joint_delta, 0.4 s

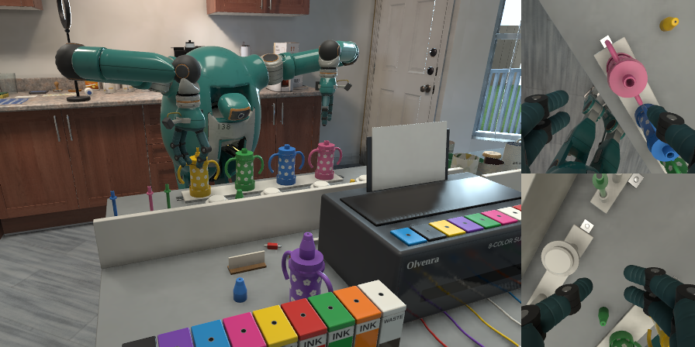R joints 89 83 -71 113 -81 86 27, 427 -293 186, 0 0 -100, -92 -40 0, 29, tips 0 -24 145, 12 23 146, -12 23 147. L joints 82 88 -54 131 -76 92 16, 342 266 222, 1 0 -100, 67 -74 1, 75, tips 0 47 145, 12 -46 147, -12 -45 147. Torso joints 469. Base. Camera 1288 -659 491, -78 53 -35, 56 83 0

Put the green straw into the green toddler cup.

R501526474366507499409501t500500500i500499500m500500500 L503502502501502501501501t500501500i500500500 T499 B500500500
